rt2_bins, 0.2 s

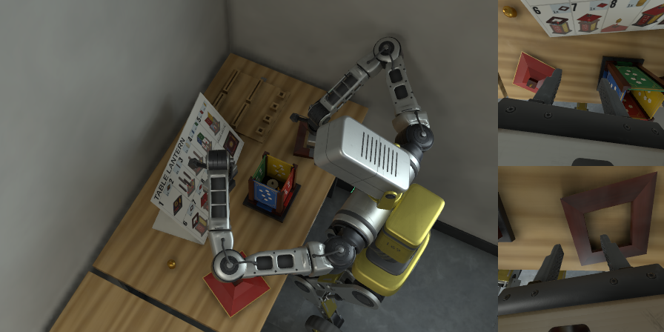R 351 -177 59, 0 0 -100, 39 -92 0, 60. L 450 220 239, 0 0 -100, 0 -100 0, 60. Base. Camera -67 761 1856, 28 -36 -89, -81 -59 -1

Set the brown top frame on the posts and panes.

0 127 129 120 128 128 128 115 128 128 128 128 128 128 117 128 128 128
